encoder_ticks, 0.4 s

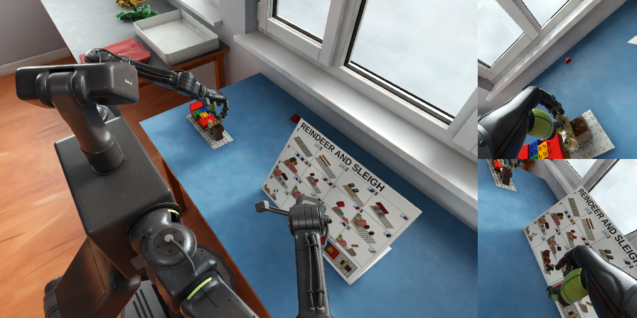R joints 81 82 -81 134 76 -56 21, 380 -243 146, 1 -1 -100, 82 57 0, 22, tips 15 21 124, 15 72 125, 6 43 74, -10 40 66, -21 39 60. L joints 102 76 -112 123 52 -55 60, 461 312 114, 5 1 -100, -100 1 -5, 7, tips 16 -36 124, 24 -58 125, 6 -58 125, -10 -43 56, -22 -42 51. Torso joints 328. Base. Camera 32 -482 875, 36 55 -75, 82 -57 -2
2969,2979,1121,3569,2909,1415,2287,22,15,21,124,15,72,125,6,43,74,-10,40,66,-21,39,60,3211,2910,768,3443,2642,1421,2733,7,16,-36,124,24,-58,125,6,-58,125,-10,-43,56,-22,-42,51,328,0,0,2048

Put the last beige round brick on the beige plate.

2969,2979,1122,3569,2909,1415,2287,22,15,22,124,15,72,125,6,43,74,-10,40,66,-21,39,59,3215,2910,772,3443,2654,1416,2725,0,18,-52,118,22,-49,122,6,-49,121,-10,-43,56,-22,-42,51,328,0,0,2048
